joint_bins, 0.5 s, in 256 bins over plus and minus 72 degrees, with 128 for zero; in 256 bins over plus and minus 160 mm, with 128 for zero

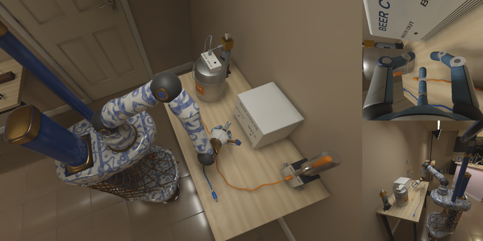R joints 15 53 -29 110 -80 -76 -143, 562 -133 930, 66 54 -52, -50 -19 -84, 37, tips 0 -26 146, 23 13 146, -23 14 147. Torso joints 587. Base. Camera 297 -464 1760, 7 49 -87, 93 -34 -11

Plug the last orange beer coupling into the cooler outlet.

104 123 127 133 98 131 105 67 128 128 128 128 128 128 128 128 128 127 128 128 128
